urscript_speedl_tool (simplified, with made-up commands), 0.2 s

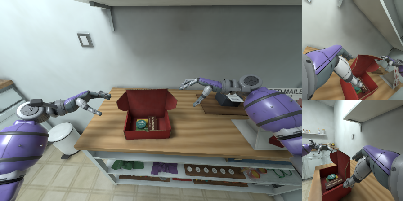R 176 283 385, -72 69 -11, -56 -47 68, 85, tips 15 -3 125, 21 96 127, 4 97 125, -13 97 121. L -213 296 342, 93 36 -4, -11 19 -98, 87, tips 15 4 125, 21 -96 127, 4 -99 125, -12 -99 122. Base. Head -3 39. Camera 501, 0 63 78, 100 0 0

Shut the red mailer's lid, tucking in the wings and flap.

right: speedl(in_tool([-0.032, 0.017, -0.019, -0.12, 0.47, 0.24]), a=5)
right: rq_move(39)
right: set_thumb([0.000, 0.016, -0.003])
right: set_index([-0.001, -0.029, 0.000])
right: set_middle([0.000, -0.012, 0.000])
right: set_ring([0.000, -0.008, 0.000])
left: speedl(in_tool([-0.048, -0.054, -0.028, -0.35, -0.23, 0.61]), a=5)
left: rq_move(36)
left: set_thumb([0.000, -0.009, -0.001])
left: set_index([0.000, 0.000, 0.000])
left: set_middle([0.000, 0.005, 0.000])
left: set_ring([0.000, 0.010, 0.000])
set_base([0.000, 0.000, 0.00])
set_head([0.00, 0.00])
